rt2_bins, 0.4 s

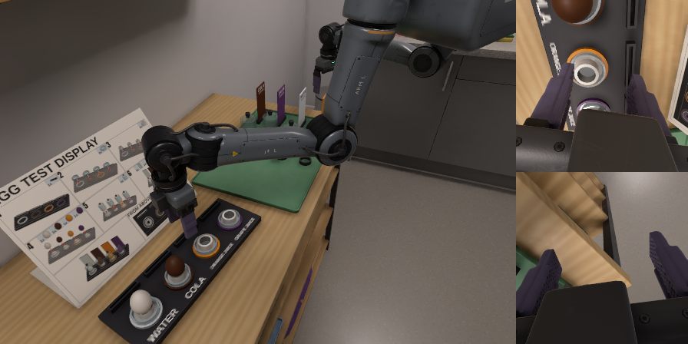R 523 -148 92, 0 0 -100, 0 -100 0, 94. L 163 663 124, 0 1 -100, 99 14 0, 57. Base. Camera -367 797 680, 65 -43 -63, -58 -81 -4

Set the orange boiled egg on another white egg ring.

0 128 128 128 128 128 128 0 182 71 126 128 129 114 101 128 128 128
